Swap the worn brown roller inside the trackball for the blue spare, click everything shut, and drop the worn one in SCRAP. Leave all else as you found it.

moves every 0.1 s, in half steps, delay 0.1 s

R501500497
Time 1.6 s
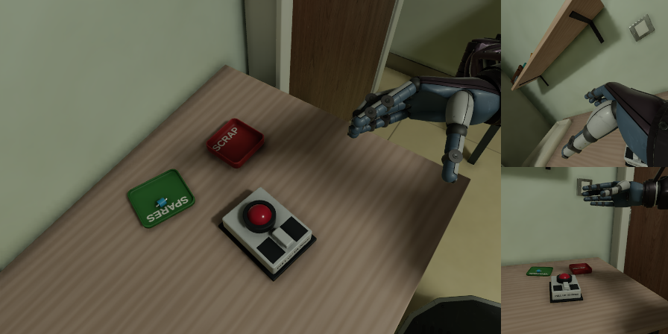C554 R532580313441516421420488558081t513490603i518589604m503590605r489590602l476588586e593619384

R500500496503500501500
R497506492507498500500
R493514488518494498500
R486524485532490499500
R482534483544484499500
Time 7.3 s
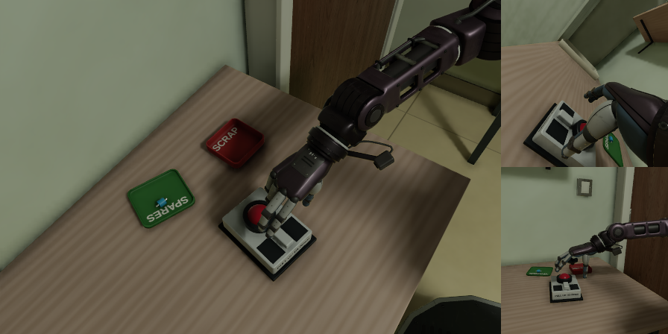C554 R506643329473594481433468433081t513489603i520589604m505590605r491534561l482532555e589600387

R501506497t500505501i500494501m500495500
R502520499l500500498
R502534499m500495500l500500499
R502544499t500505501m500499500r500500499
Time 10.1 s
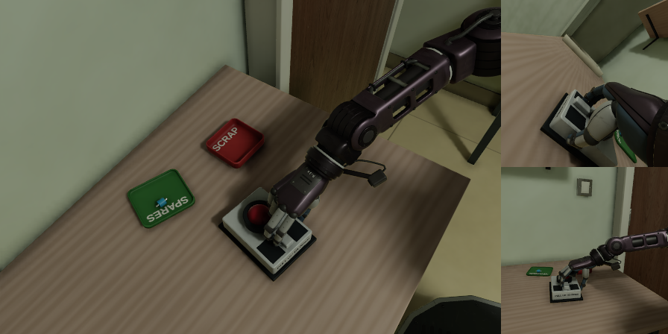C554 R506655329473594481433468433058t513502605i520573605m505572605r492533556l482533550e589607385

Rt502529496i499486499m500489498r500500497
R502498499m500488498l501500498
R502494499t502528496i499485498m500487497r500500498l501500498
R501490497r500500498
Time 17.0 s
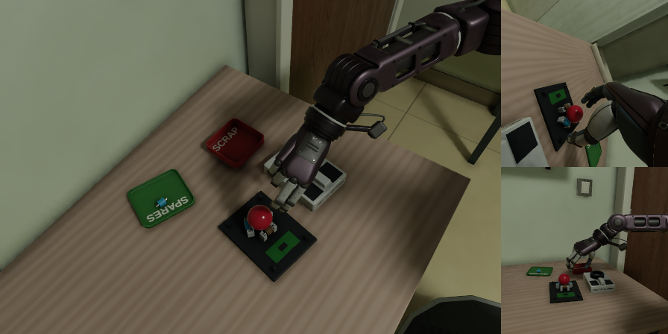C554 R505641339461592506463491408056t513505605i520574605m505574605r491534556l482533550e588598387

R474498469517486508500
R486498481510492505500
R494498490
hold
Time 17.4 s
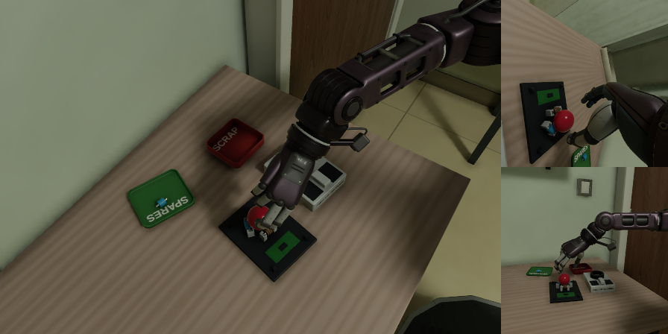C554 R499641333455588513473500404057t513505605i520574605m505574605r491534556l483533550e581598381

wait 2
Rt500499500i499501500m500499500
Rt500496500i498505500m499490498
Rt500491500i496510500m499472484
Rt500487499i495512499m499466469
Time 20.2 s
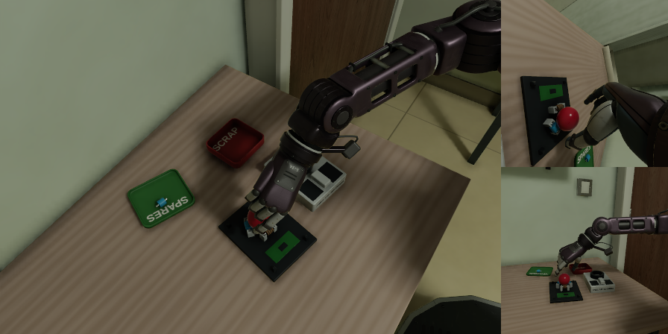C554 R496647333455588513473500404043t513500604i513576606m505537562r491534556l483533550e580599379

R497530499t500513500i500489500
R502518499t500513500i500489500
Rt500503500i500496500
Rt500503500i500496500m500500499r500500499
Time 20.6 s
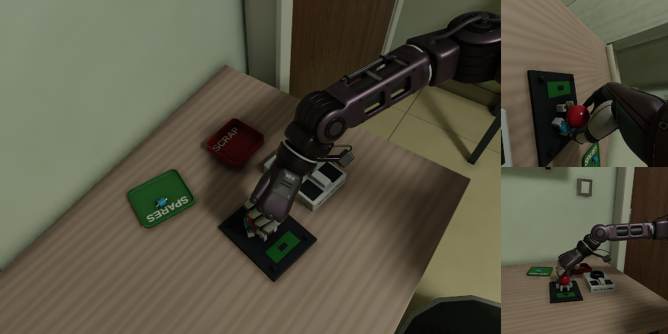C554 R495652333454588513473500404026t512513605i513565606m505537562r491534556l483533550e579603378

Rt501508499i501491498m500500497r500500497l500500498
Rt501511499i501489498
Rm500500497
Rt501513498i501487498m500500497r500500498l501500498
Rr500500498
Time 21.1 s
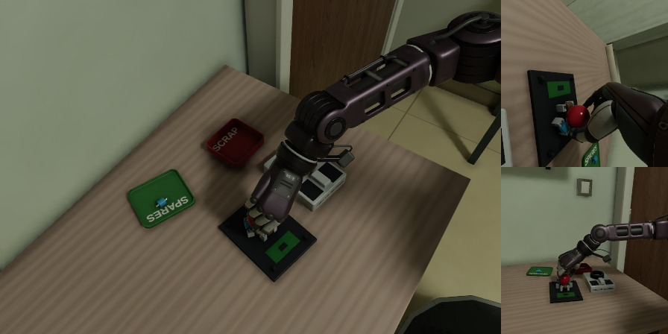C554 R495652333454588513473500404024t512514605i513564605m505537559r492534553l482533548e579603378

Rm500500497r500500498l501500498
Rr500500498l500500498
hold
Rm500500498r500500498l500500498
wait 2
R501484497m500501498r500501498l500501499
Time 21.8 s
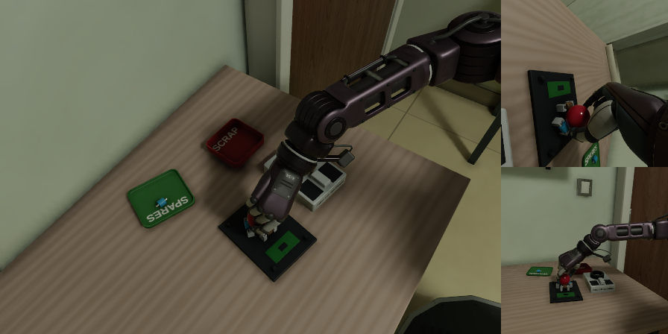C554 R495652334454588513473500404024t512514605i512564605m506537554r492534549l482533544e579603378

R502468499
R503452501500502500500
R506448506500506500500
R509460515500514500500
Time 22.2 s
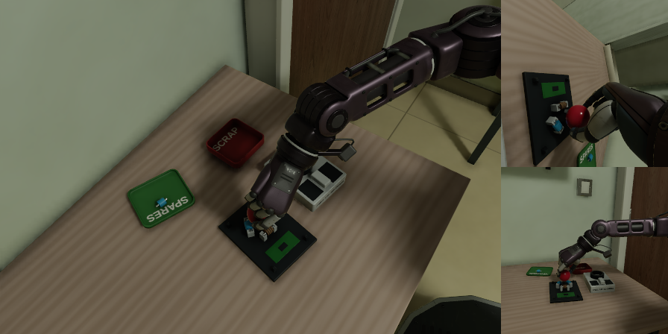C554 R496647334455588513473500404024t513514605i512564605m506538553r492534548l482534543e579601378

R516478525500520500500
R522490536500528500500e524476527
R526494542500532500500e531476530
R528496546500536500500
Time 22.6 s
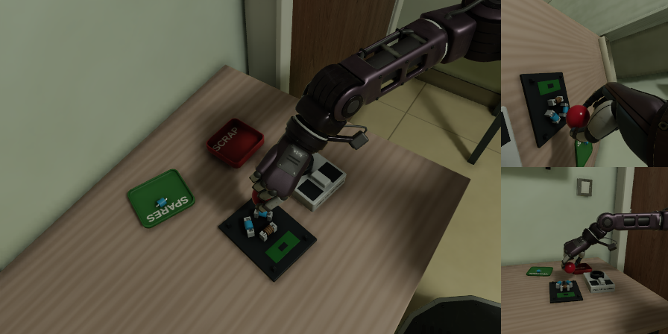C554 R498642339457588519460500408024t513514605i512564605m506538552r492534548l482534543e583596383

R528496546500536500500
R527496547500538500500
R528496549502538499500
R528498549502538499500
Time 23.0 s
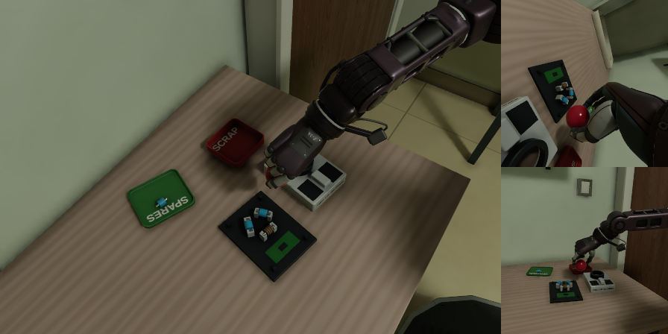C554 R504641349463588529439500421024t513514605i512564605m506538552r492534548l482534543e590593389

R528496549500538500500
R526496545500534500500
R523496540500530500500
R518498529500524500500
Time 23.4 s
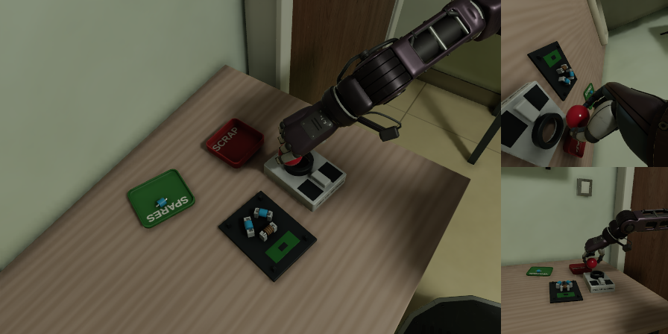C554 R510641360471588538420500440024t513514605i512564605m506538552r492534548l482534543e597593393

R512498519500518500500
R507498507
hold
Rt500512498r500501499l500501499
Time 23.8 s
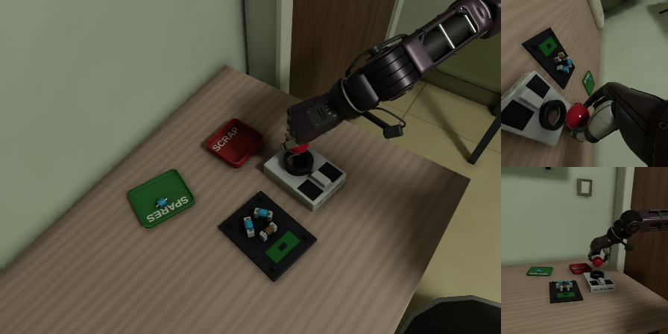C554 R513640365477588541413500450024t513514605i512564605m506538552r492534548l482534543e599594394

hold
hold
hold
hold
R502508496
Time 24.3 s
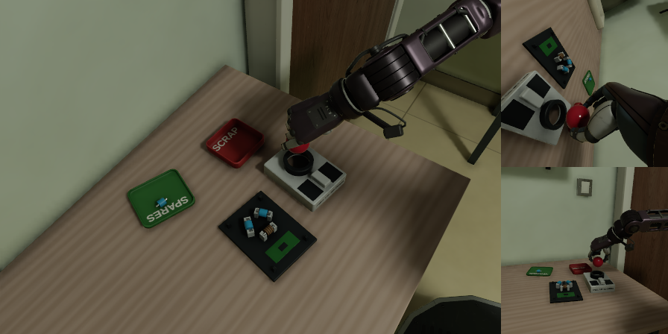C554 R513640365477588541413500450024t512514605i512564605m506538552r492535547l482535542e599594394

R505520492e500502500
R505528490
R504526491
R503526493
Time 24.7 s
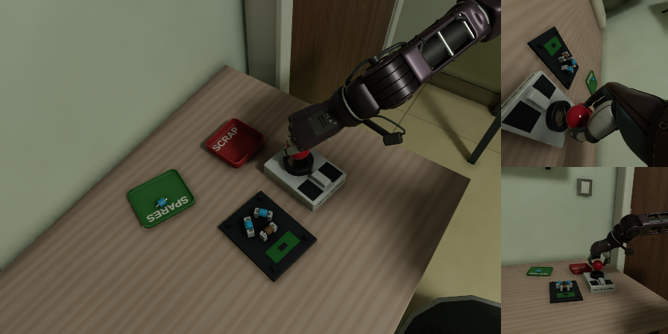C554 R513645364477588541413500450024t512514604i512564605m506538552r492535547l482535542e599595394

R502522496
R502520496
R502516496
R501510497
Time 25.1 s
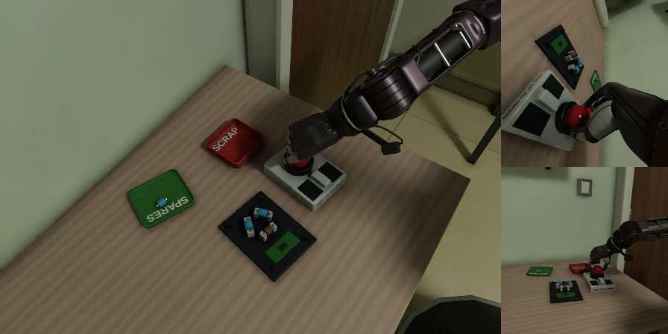C554 R514649363477588541413500450024t512514604i512564605m506538552r492535547l482535542e599597393

Rt499509499i501490499r500501500
Rt500503500i501497500
Rt500499500i500501500r500499500
Rt501497500i500503500r500499500
Rt501495500i500505500
Rt501492500i500508500m500499504r500499503l500499503
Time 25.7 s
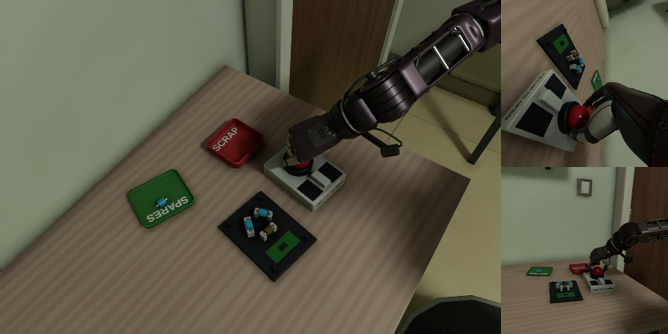C554 R513650363477588541413500450027t512512605i513566605m506538552r492535547l482535542e598598393

Rt500494500i500506500m500498506
Rt500497500i500503500m500499506r500499506l500498505
Rm500500505l500499502
Rm500500504
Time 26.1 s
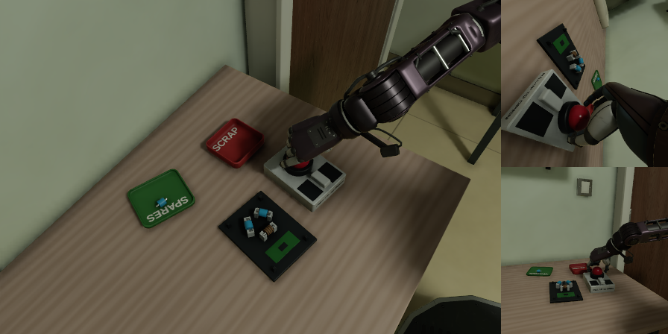C554 R513650363477588541413500450036t513505605i512573606m506536558r492534550l482534546e598598393

Rr500500503l501500503
Rm500500502
hold
Rl500500501
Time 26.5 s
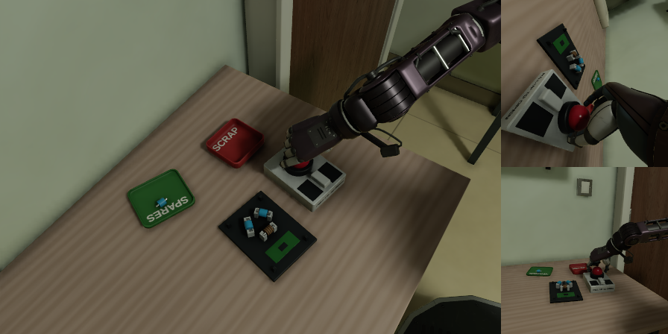C554 R513650363477588541413500450036t513505605i512573606m506536562r492534555l482533550e598598393

R502490499
R502476499
R501462497500502500500
R500454496497504499500
R499460491494508501500t500511500i500489500
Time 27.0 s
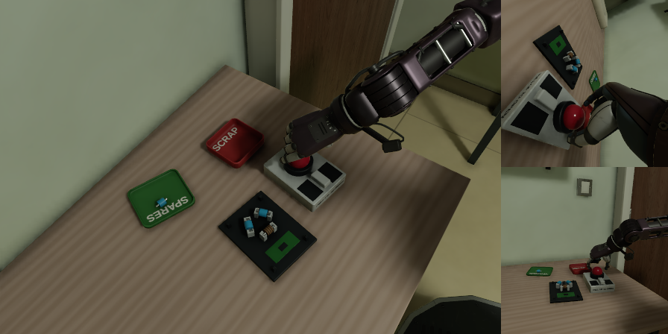C554 R514648364477588541413500450037t513505605i513573606m506536562r492534555l482533550e599596394

R497474488489512502500
R495488484485518502500t500510500i500489500
R494496483480524503500t500509500i500494500
R493498478478526502500t500502500i500495500
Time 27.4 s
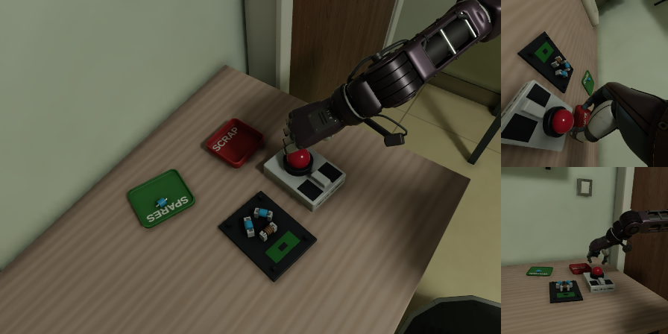C554 R513641361479591536409496458022t513515605i513563606m506536562r492534555l482533550e598595393

R495498477476528503500t500504500
R494498475476528503500t500502499i500495499
R495498477476530503500t500508498i501491498m500500499r499500499l500500499
R493498478476530503500t500502500i500499500m499500500r499500500l500500501
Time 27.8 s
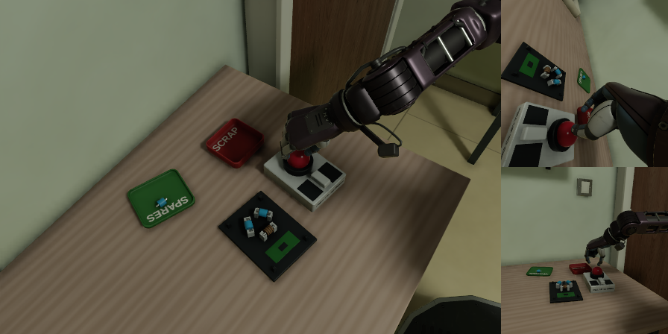C554 R512641357483596524403489478015t513520605i513557606m506536562r492534555l482533550e596597392

R493498478477528505500l500500501
R495500477477528505500m500500501l500500501e490510492
R495500477474528504500i500502500e490508492
R495498477474528504500
